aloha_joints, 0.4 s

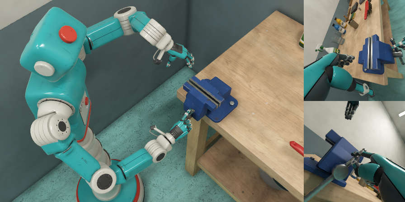R joints 33 24 -51 79 -150 -17 -158, 429 8 936, 57 70 -44, 48 15 86, 0, tips 22 52 63, 29 69 80, 3 27 42, -6 25 39, -15 25 36. L joints 91 41 -60 105 62 -98 54, 395 119 1099, 0 0 -100, -100 0 0, 63, tips 10 8 81, 14 -69 82, 3 -70 83, -8 -70 80, -19 -69 68. Torso joints 391. Camera 384 -544 1909, -8 54 -84, 100 5 -6
[1.585, 0.720, -1.056, 1.841, 1.081, -1.708, 0.951, 1.00, 0.010, 0.008, 0.081, 0.014, -0.069, 0.082, 0.003, -0.070, 0.083, -0.008, -0.070, 0.080, -0.019, -0.069, 0.068, 0.581, 0.424, -0.898, 1.377, -2.612, -0.304, -2.751, 0.00, 0.022, 0.052, 0.063, 0.029, 0.069, 0.080, 0.003, 0.027, 0.042, -0.006, 0.025, 0.039, -0.015, 0.025, 0.036, 0.391]

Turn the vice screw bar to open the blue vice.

[1.585, 0.718, -1.057, 1.836, 1.080, -1.706, 0.948, 1.00, 0.010, 0.008, 0.081, 0.014, -0.069, 0.082, 0.003, -0.070, 0.083, -0.008, -0.070, 0.080, -0.019, -0.069, 0.068, 0.620, 0.393, -0.973, 1.129, -2.618, -0.325, -2.712, 0.00, 0.022, 0.052, 0.062, 0.019, 0.080, 0.077, 0.004, 0.027, 0.043, -0.006, 0.024, 0.039, -0.015, 0.025, 0.036, 0.391]
